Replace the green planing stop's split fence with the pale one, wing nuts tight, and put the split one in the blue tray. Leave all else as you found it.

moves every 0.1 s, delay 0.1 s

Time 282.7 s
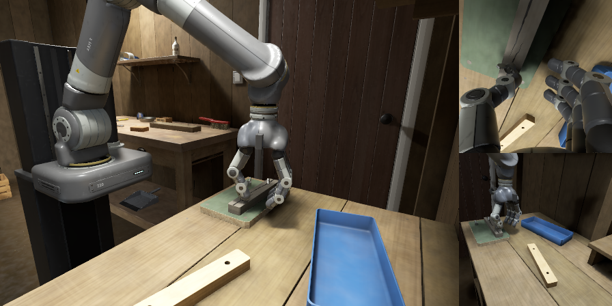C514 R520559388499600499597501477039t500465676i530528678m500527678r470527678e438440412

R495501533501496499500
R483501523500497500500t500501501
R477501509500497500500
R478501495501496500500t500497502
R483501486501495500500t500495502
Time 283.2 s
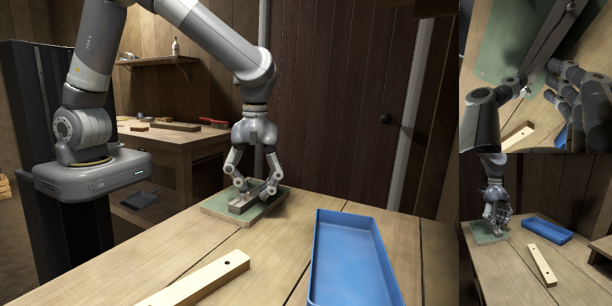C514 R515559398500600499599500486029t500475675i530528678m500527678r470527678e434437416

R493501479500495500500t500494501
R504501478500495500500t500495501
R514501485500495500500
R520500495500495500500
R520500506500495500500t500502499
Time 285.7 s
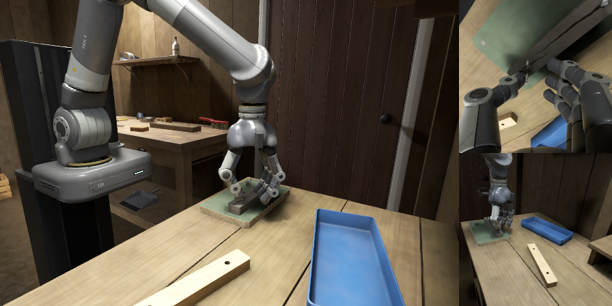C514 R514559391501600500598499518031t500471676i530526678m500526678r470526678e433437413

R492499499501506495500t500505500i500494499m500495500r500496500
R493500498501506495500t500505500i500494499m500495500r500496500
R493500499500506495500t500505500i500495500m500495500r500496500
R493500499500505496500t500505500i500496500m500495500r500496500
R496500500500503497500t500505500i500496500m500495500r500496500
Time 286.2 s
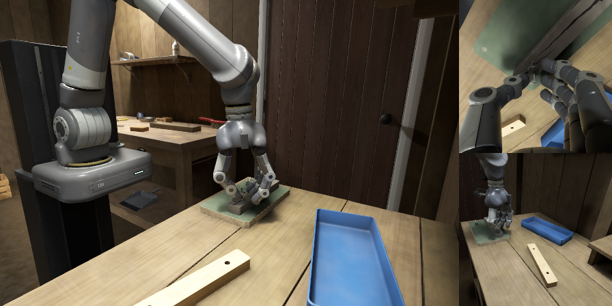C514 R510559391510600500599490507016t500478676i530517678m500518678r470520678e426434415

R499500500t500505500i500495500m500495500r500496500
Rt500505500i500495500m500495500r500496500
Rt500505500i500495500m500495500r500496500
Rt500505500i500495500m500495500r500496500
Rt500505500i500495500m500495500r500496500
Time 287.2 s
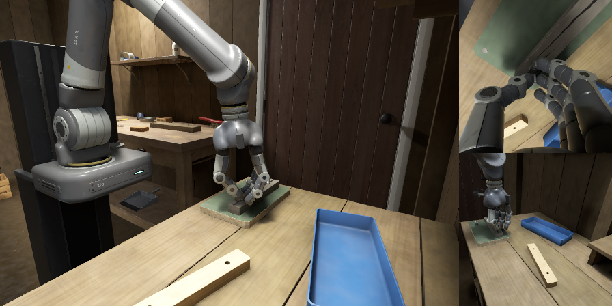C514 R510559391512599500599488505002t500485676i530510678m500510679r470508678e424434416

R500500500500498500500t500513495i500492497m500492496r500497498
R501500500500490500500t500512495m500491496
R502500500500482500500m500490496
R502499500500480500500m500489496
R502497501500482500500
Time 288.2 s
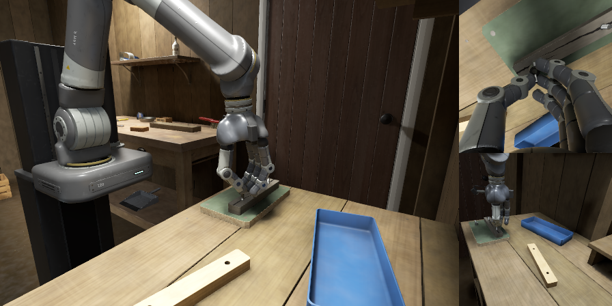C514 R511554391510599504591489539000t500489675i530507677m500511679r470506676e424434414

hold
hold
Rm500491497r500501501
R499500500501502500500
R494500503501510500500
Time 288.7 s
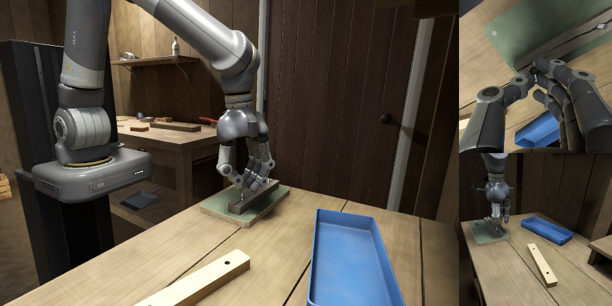C514 R511552391510599504592489539000t500488675i530508678m500511679r470507676e423433415

R487500507500520500500
R482499511500530500500t500508497i500496499m500491496
R478499513500537500500t500509496r500499499
R478500513500539500500t500510496i500495498m500489496r500498499
R479501513500539501500t500511496
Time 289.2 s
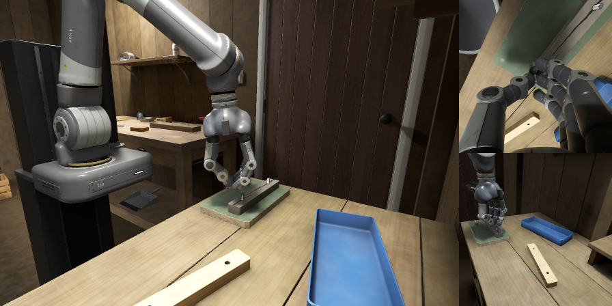C514 R502552396511599499599489489000t500488675i530507678m500510679r470507676e416431421

R481503511500536501500
R485507508500527501500i500495498m500489495
R489513506500517500500
R494523504
R498528502
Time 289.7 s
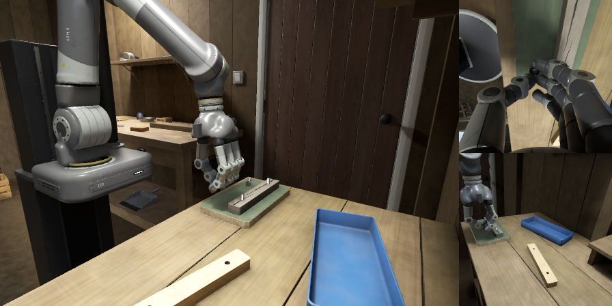C514 R494557401509599494581489442000t500489675i530507678m500511679r470506676e410430425

R500522500t500509496
R499513500500500500500t500510495m500488495r500499500
Rt500511495
R500501500t500507497i500497499m500490496r500501501
Rm500489496
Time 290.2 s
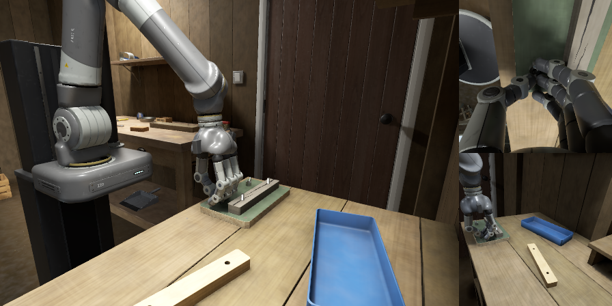C514 R494565401509599494581489442000t500489675i530507678m500511679r470505676e416431423

hold
Rt500506498m500492497
Rt500502499i500499499m500498499r500500499
R500500500t500499500i500501500m500501500
Rt500498500i500502500m500502500r500502500
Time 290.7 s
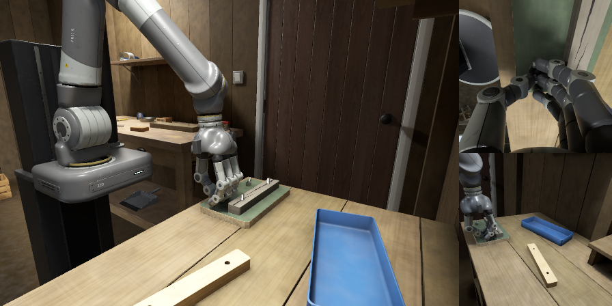C514 R494565401509599494581489442000t500488676i530508678m500511679r470506676e416431423

Rt500497500i500504500m500503500r500504501
Rt500495500i500506500m500505500r500506501
Rt500485500i500513500m500512499r500514501
Rt500475499i500519500m500517499r500519501
Rt500473499i500518500m500516499r500519501
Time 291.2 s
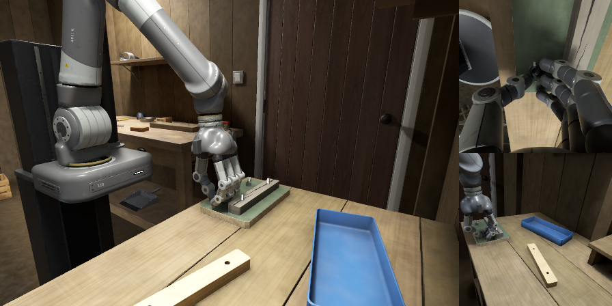C514 R494565401509599494581489442017t500480675i530517678m500520679r470516677e416431423

Rt500476499m500510500r500513501
Rt500483499
Rt500500501
Rt500508501m500501500
Rt500510501r500501500
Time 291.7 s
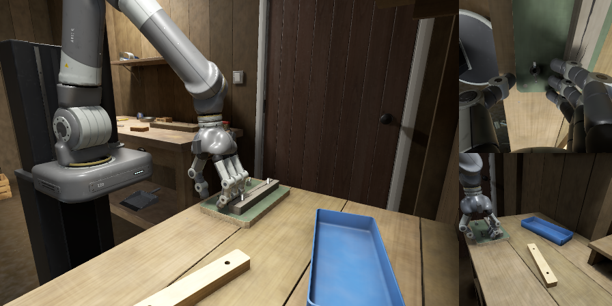C514 R494565401509599494581489442053t500456675i530532678m500532678r470532678e416431423

Rt500507501
hold
R500498500
R500490500m500502500
R501481500m500501500
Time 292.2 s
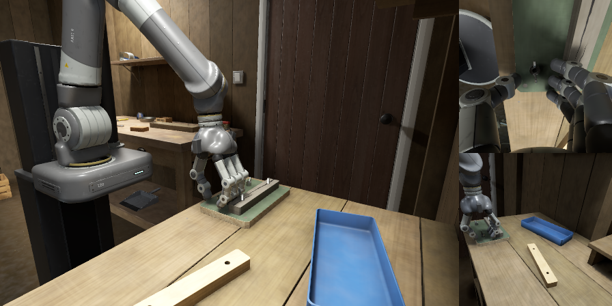C514 R494565401509599494581489442044t500465676i530532678m500532678r470532678e416431423

R504474501
R510474502m500499500
R523482506501500502500
R535491510502500503500
R544497513502500503500
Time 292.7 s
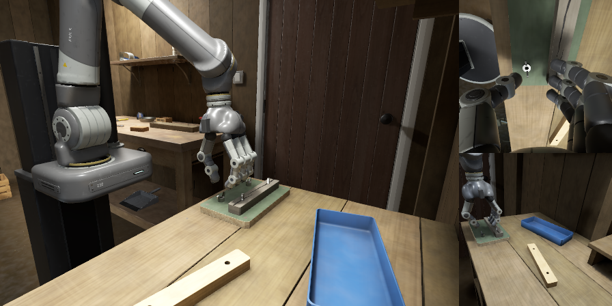C514 R499553402508599494581490442044t500465676i530532678m500533678r470532678e413430424

R544501513502500502500
R535507511502500501500
R524514507501500501500
R513520504
R504524501
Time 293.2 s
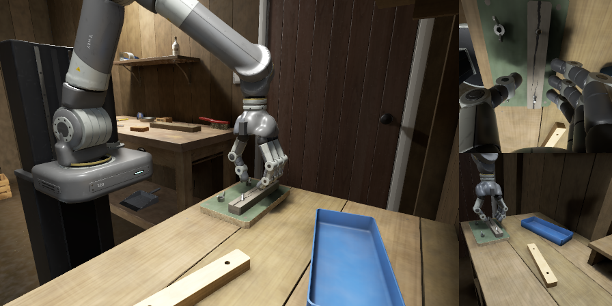C514 R520557408503600497581496442044t500465676i530532678m500532678r470532678e432436419

R499520500
R499513499
R500506500
hold
hold
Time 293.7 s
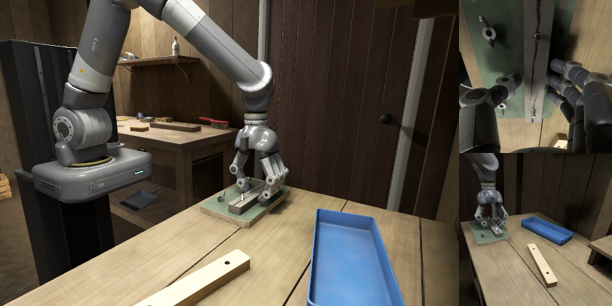C514 R520565409504600497581495442044t500465676i530532678m500532678r470532678e437438418

hold
Rt500505500i500496500m500495500r500495500
Ri500490500
Rt500505500i500495500m500495500r500495500
Rt500505500i500496500m500495500r500495500
Rt500501500i500501500m500495500r500495500
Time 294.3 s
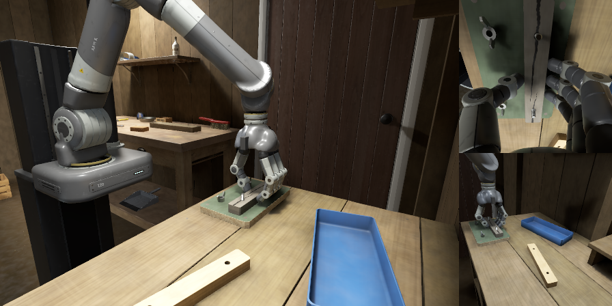C514 R520565409504600497581495442035t500469676i530526678m500528678r470528678e437438418

Rt500504499i500498500m500498500r500499500
Rt500511496i500494498m500495498r500496498
Rt500519493i500491497m500492497r500492497
Rt500520493i500490497m500491497r500491497
Rm500490497r500491497
hold
Rr500490497
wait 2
R500499500
R500496500
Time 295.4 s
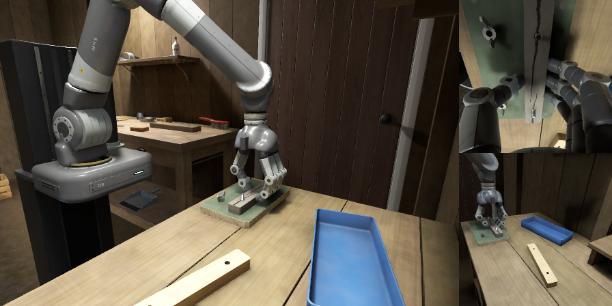C514 R520565409504600497581495442031t500472675i530525678m500526678r470526678e437438418

R500492500
R500487500
R500483500
R500480500
R500478499
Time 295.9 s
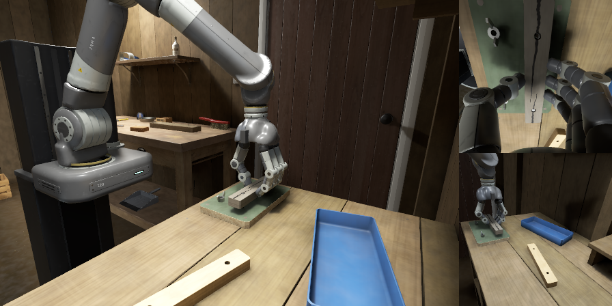C514 R520560409504600497581495442031t500472675i530525678m500526678r470526678e434437419

R500480499
R500485500
R500491500
hold
hold
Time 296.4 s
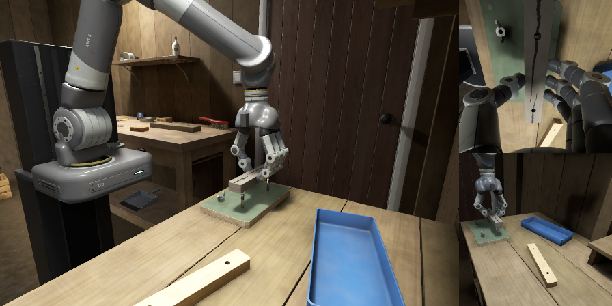C514 R520550409504600497581495442031t500472675i530525678m500526678r470526678e430435420

R501500498
R505499490500499500500
R511499480500498500500
R518498467500496500500
R523498457500494500500
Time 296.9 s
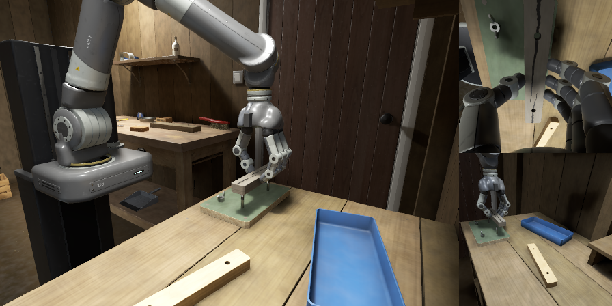C514 R522550404504600497582495443031t500472675i530525678m500526678r470526678e432436418

R525499453500494500500
R525500453500494500500
R525501454500494499500
R525502454500495499500
R525503453500495499500
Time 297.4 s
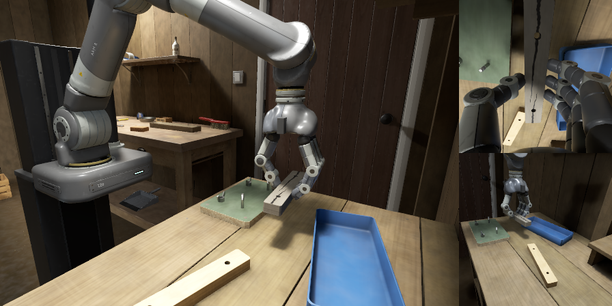C514 R536550379504600498588496453030t500472675i530525678m500526678r470526678e445445407

R525505453499494499500
R525506454499494499500
R524506456500494499500
R520506464500495500500
R514504475499497500500
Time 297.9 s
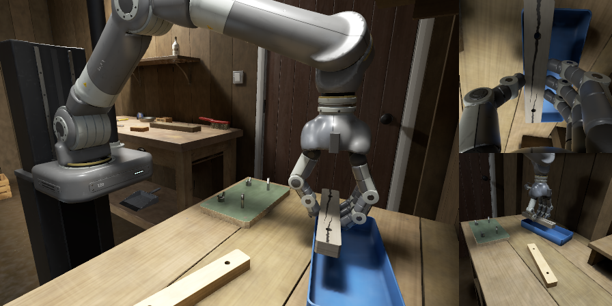C514 R549553354504600499593496463030t500472675i530525678m500526678r470526678e458460393

R507501488
hold
hold
R500499500500500499500
hold
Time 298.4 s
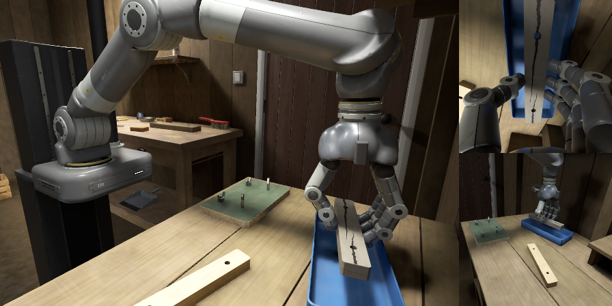C514 R553554347504600499594496465030t500472675i530525678m500526678r470526678e462467389

R500501500
R502510500
R503520499499501500500
R503526499
R501527500500501500500
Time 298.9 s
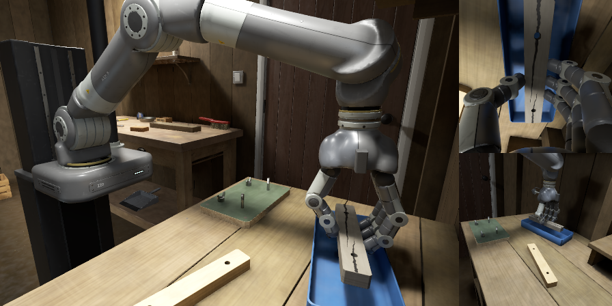C514 R554559346505600498594495465030t500472675i530525678m500526678r470526678e463468389

R500521500
R499513500
hold
R500500500
hold
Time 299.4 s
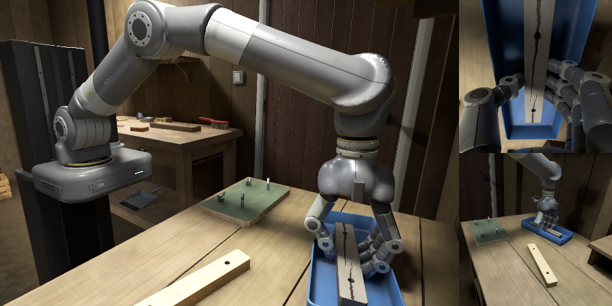C514 R554568347504600498593495464030t500472675i530525678m500525678r470526678e465471388

hold
Rt500513496i500493498m500492497r500493498
Rt500505499i500497499m500497499r500498499
Rt500499500i500501500m500501500r500501500
Rt500498500i500502500m500502500r500502500
Rt500498500i500503500m500503500r500503500
hold
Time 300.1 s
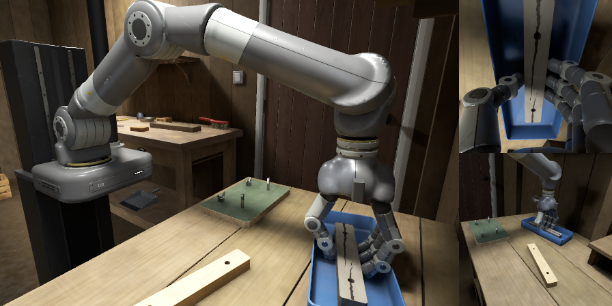C514 R554568346505600498593495464035t500469676i530527678m500527678r470527678e465471388

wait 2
R500498500t500499499r500502500
R500491500t500498499i500502500
R499481500t500499500i500501500
R497474501i500501500m500502500
R492472502
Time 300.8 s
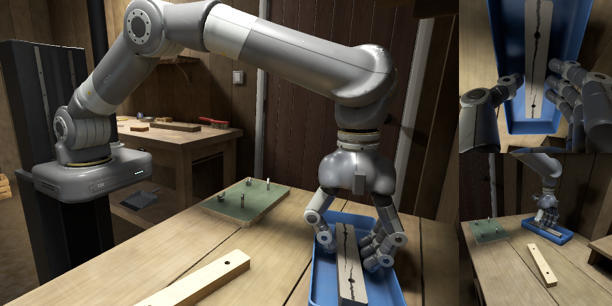C514 R554564346505600498593495464038t500468675i530529678m500529678r470530678e464470388

R478479506500502500500e479475503
R464489509500504500500
R456495511500504500500t500499500
R453499513501504501500
R452500514501505501500i500501500
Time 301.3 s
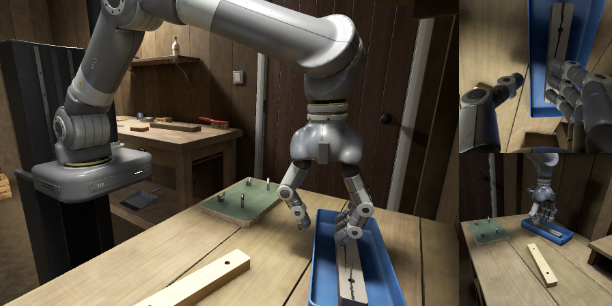C514 R540555350505600497591494460040t500468675i530530678m500531678r470530678e451455392

R451500511500505501500
R451499505500505501500
R451500497501507501500
R453500487501511500500
R457500477500513501500
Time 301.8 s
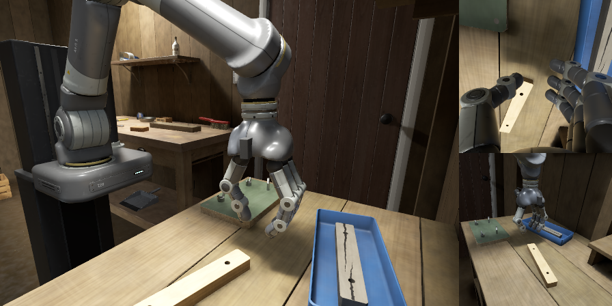C514 R513555354505600497587494451040t500467675i530531678m500531678r470530678e433441400

R462500469501514501500
R467501463501514501500
R470501463500514501500
R475502468500513500500
R483507478500508500500
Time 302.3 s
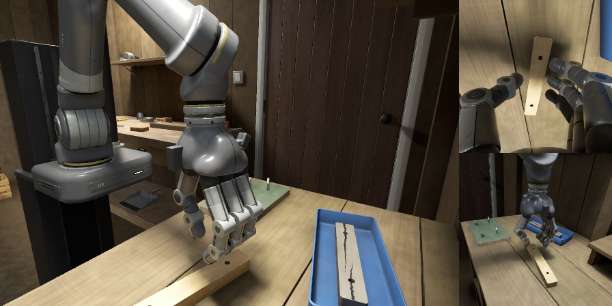C514 R492555337504600497571495430040t500467675i530531678m500531678r470530678e426439398

R492512489
R497510496
hold
hold
hold
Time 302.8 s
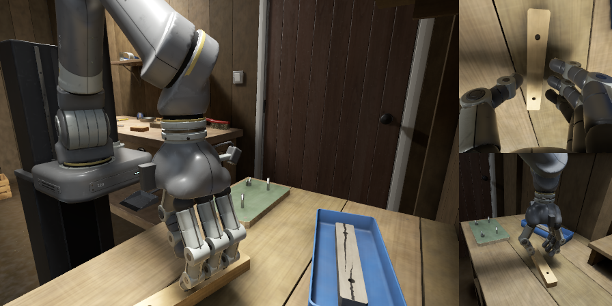C514 R487559331503600497566495425040t500467675i530531678m500531678r470530678e426440395

R500507498t500498500i500502500m500502500r500503500
R500515497499501501500
R499519497m500502500
R500517499
R499515500
